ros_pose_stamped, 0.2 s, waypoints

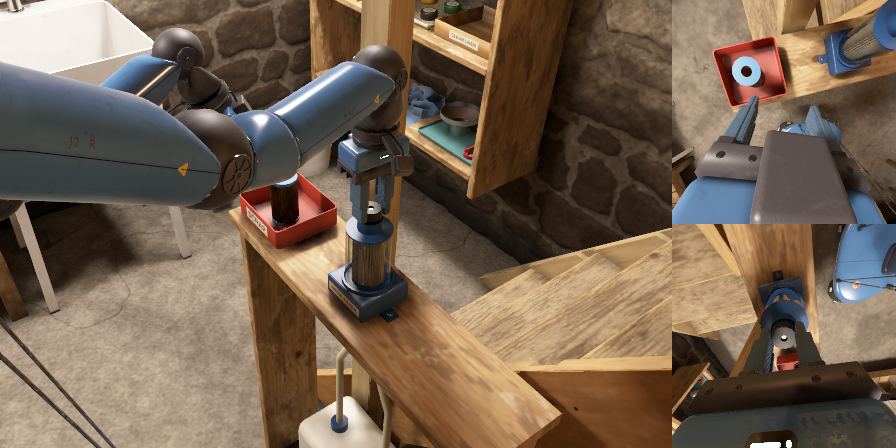R 610 89 188, 0 0 -100, -99 -14 0, 32. L 486 282 190, 41 -10 -91, -23 -97 0, 70. Base. Camera 238 -594 781, 32 71 -63, 91 -42 0
right_pose: {position: {x: 0.6104, y: 0.0885, z: 0.1885}, orientation: {x: 0.755, y: -0.656, z: -0.001, w: 0.002}}
right_gripper: {position: 0.0325}
left_pose: {position: {x: 0.4856, y: 0.2816, z: 0.1896}, orientation: {x: 0.970, y: -0.113, z: 0.215, w: 0.027}}
left_gripper: {position: 0.0696}
base: {forward: 0.0000, left: 0.0000, turn_left: 0.000}

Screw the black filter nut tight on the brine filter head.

right_pose: {position: {x: 0.6110, y: 0.0896, z: 0.1883}, orientation: {x: 0.581, y: -0.814, z: 0.002, w: 0.000}}
right_gripper: {position: 0.0000}
left_pose: {position: {x: 0.4859, y: 0.2821, z: 0.1894}, orientation: {x: 0.970, y: -0.113, z: 0.215, w: 0.027}}
